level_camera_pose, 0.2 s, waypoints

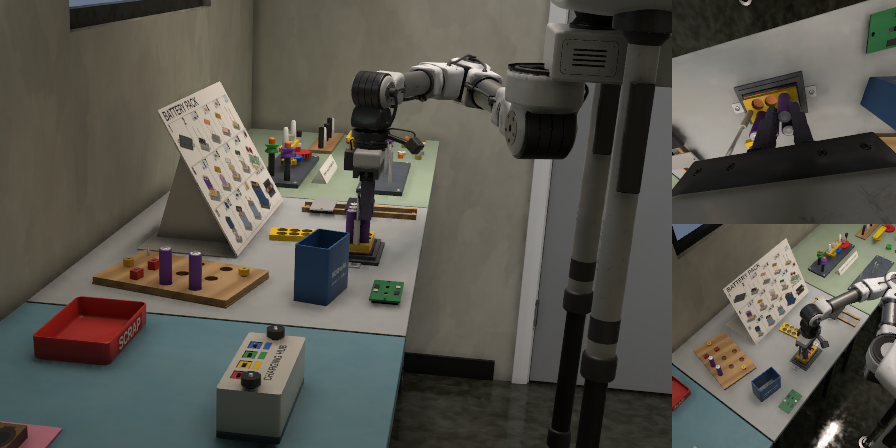R 76 456 1680, 0 100 -1, -14 -1 -99, 20. Base. Camera 548, 1 28 96, 100 -4 0
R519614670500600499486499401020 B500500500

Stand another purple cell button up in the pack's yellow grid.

R519614670500600499487499401035
